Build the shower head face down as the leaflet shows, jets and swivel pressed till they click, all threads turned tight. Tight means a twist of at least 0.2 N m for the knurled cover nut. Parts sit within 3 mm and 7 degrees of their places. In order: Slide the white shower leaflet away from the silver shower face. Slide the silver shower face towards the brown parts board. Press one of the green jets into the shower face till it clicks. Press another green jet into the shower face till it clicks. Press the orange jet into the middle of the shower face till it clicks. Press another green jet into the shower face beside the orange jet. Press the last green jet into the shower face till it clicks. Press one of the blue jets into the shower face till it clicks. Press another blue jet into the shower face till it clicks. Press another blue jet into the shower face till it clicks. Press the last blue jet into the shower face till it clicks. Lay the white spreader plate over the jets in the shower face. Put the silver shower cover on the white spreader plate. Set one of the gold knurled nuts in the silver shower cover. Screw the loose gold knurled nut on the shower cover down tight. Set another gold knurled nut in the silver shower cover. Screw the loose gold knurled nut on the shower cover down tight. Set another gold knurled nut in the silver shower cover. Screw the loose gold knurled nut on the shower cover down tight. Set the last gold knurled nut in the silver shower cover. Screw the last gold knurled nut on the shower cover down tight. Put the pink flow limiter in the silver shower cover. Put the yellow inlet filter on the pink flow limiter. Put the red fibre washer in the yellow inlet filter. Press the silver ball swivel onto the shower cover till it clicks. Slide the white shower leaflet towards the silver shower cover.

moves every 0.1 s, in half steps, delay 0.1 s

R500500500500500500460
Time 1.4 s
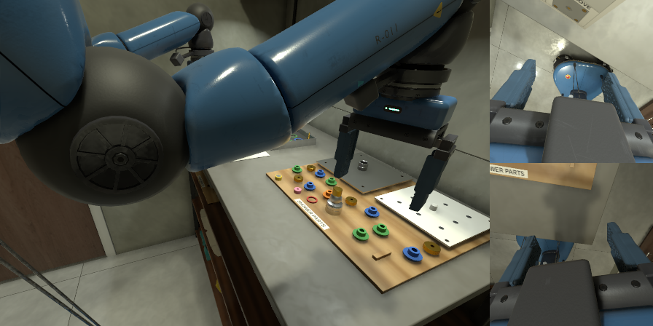C527 R551540320500600500565500424094e483507286 L474540431500600500566500425094e415500382

R493498492502504496460 L488502492
R484498478505508491460 L470504480500498500500
R468498457506516488462 L445510467501494498500
R454496438506522488500 L425516454502492496500
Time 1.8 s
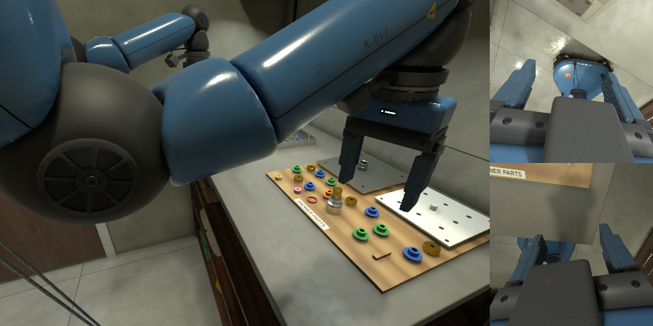C527 R549540317504600502562499421067e480509284 L470541429500600500567500425094e412503380

R445496428506526488500 L413518446505492496500
R442496425506528489500 L411518445505492496500
R443498423505528494500 L411520445502492496500
R445498424505528496500 L413520446501492498500
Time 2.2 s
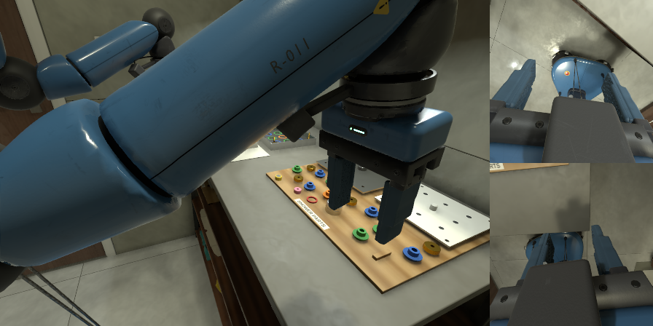C527 R535539299515599506542499409051e459516272 L449546415504600503572499430094e391515363

R446498427502530496500 L412520448499492502500
R444498426501530498500 L410520447498492504500
R444500426500528500500 L410520444495492504500
R444498426500526500500 L410520444495492506500
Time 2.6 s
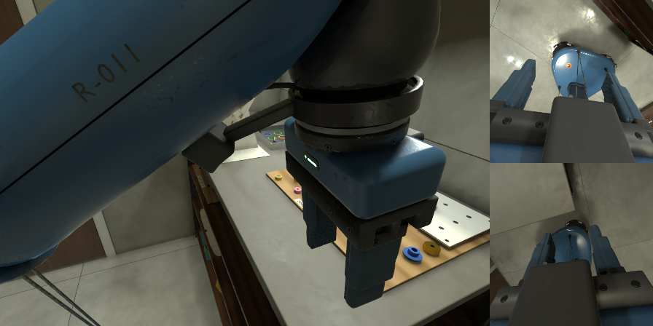C527 R523539282518598504521500402051e442518266 L429550403503600502576499435094e374518348

R454498438500522500500 L410520444495492506500
R467500456499516502500 L411520445496492503500
R482500475498510504500 L413520446499492502500
L415520447499492502500
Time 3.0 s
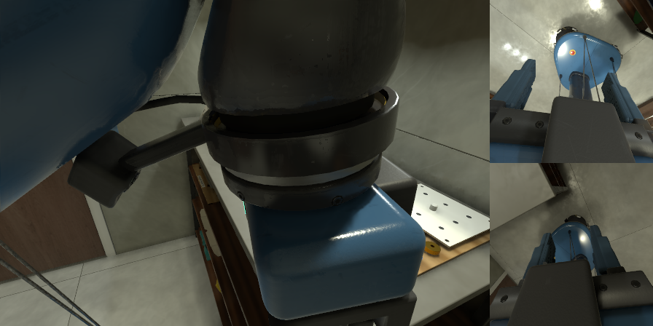C527 R515539272518598502508500400051e434517265 L411554392501600500579499439094e363516336

L429516454500494500500
L448512466502496501500
L470506480
L488502494499498502500
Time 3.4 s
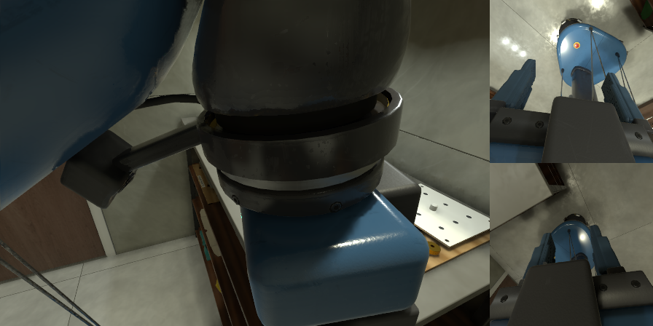C527 R515539271517599501507500400051e434517265 L397557383500600500582500443094e353511318

hold
hold
hold
B502501503
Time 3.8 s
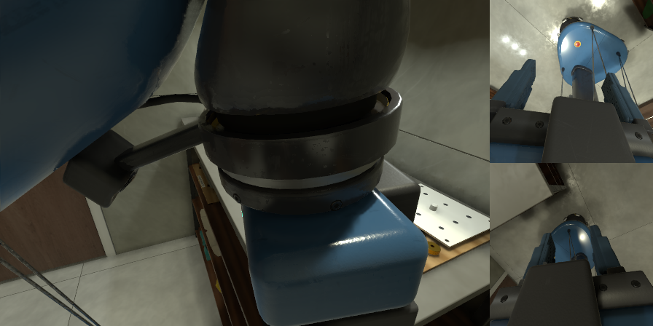C527 R515539272517599501508500400051e434517265 L396558383500600500582500443094e353510317

B508503509
B516505517
B523507526
R504502509 B529510533
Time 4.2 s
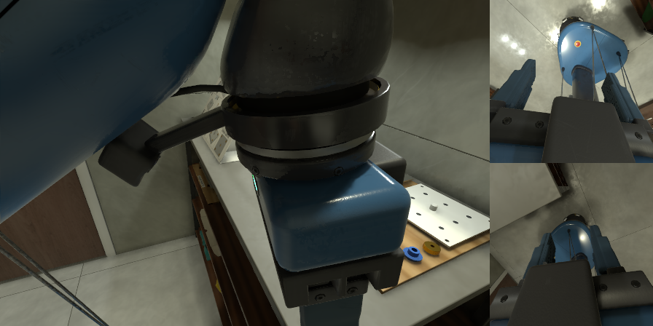C527 R517538279517599502511500401051e436517270 L395557386500600500584500446094e354510319

B534512538
B537513541
B538513542
B537513542
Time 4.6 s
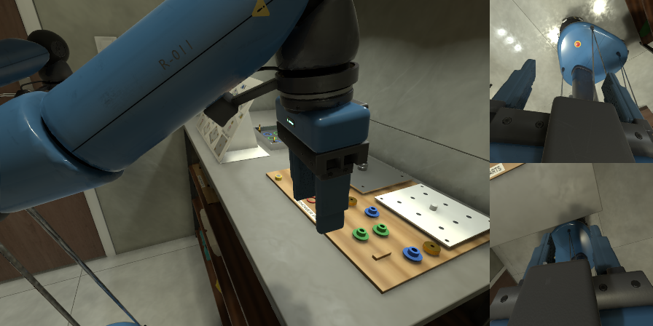C527 R527539310516599504523500403051e446517288 L393558401500600500590500457094e359510328

B535512540
B531511536
B526509530
B520507523
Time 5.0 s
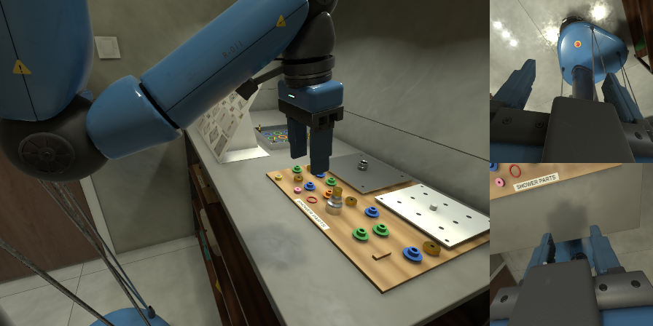C527 R531539340516599505535500406051e455517309 L387558414500600500595500468094e363510338

B513504515
B506502507
hold
B500500501
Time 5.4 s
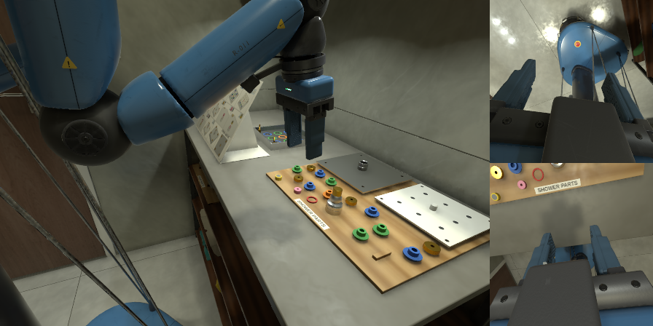C527 R532539350516599506538500408051e457517318 L385558419500600499596500471094e364510342

B502500502
B503501503
B504501504
B505502505
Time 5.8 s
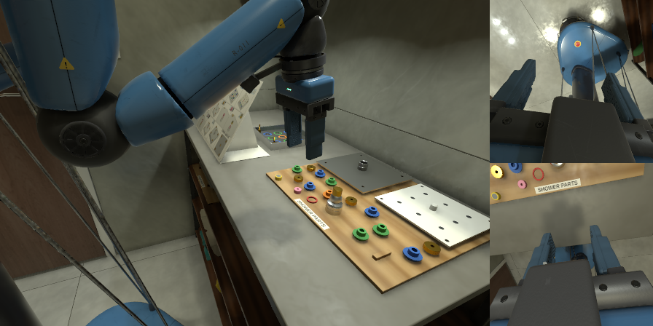C527 R532539350516599507539500408051e457517319 L385557418500600500596500472094e364510342

B507502506
B507502507
B507502508
B507502508
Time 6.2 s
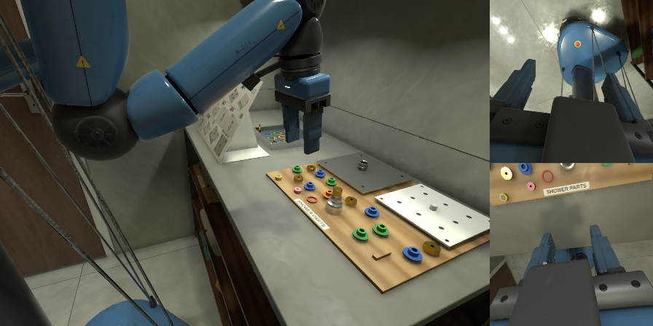C527 R532539357515599507541500409051e458517324 L384558421500600500597500474094e365510345

B507502509
B508503509
B509503510
B510503510
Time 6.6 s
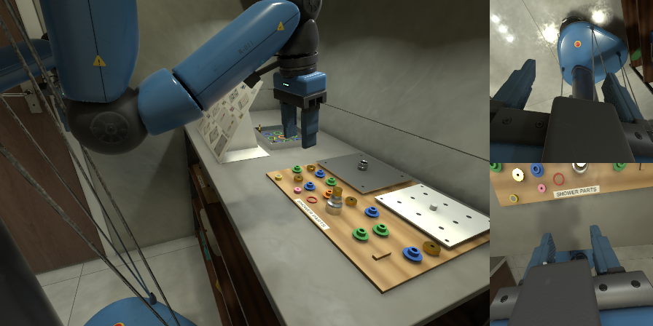C527 R532539364515599507544500410051e459517329 L382558424500600500597500477094e365510347

B510503511
B510503511
B509503511
B509503511
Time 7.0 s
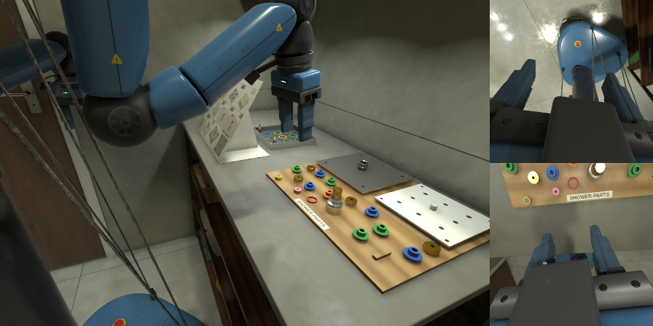C527 R532539373515599508547500412051e461517335 L380558428500600500598500480094e366510350

B510503511
B510503511
B510503511
B510503511
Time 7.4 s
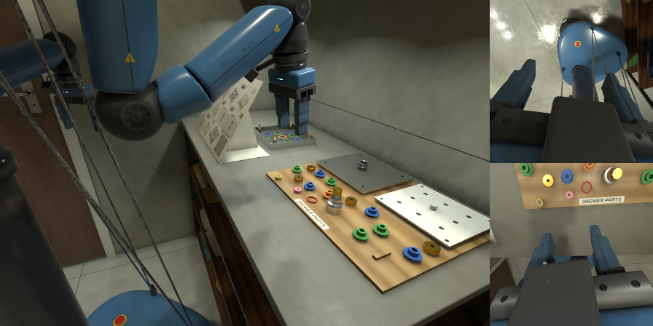C527 R532539381515599508550500413051e462517341 L378558431500600500599500484094e366510353

B510503511
B509503510
B508503509
B507503509
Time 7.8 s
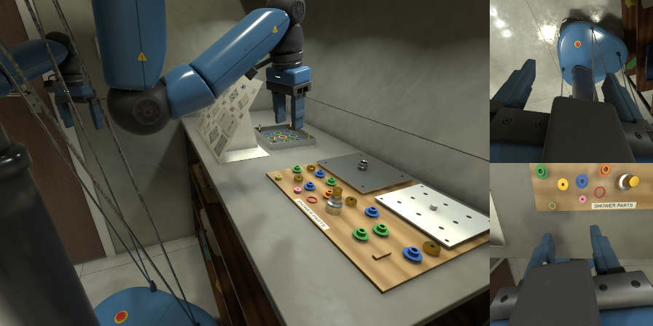C527 R531539389514599509552500415051e462517346 L376558434500600500599500487094e367510355

B507502508
B507502507
B506502507
B505502506
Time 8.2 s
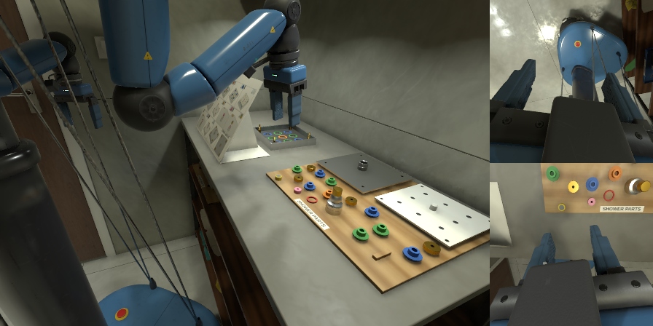C527 R531539395514599509554500416051e463517350 L374558436500600500599500489094e367510357

B505501505
B504501504
B503501504
hold
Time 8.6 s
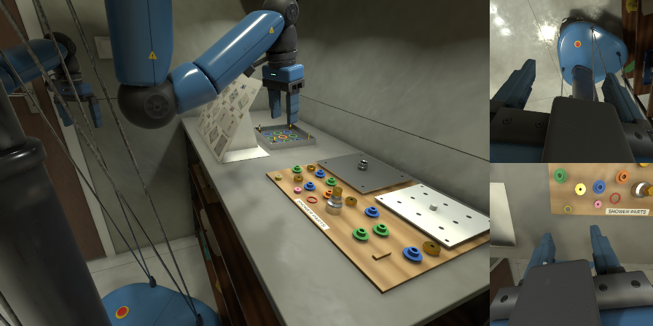C527 R530539399514599509555500417051e463517354 L373558438500600500600500491094e367510359

hold
hold
hold
hold
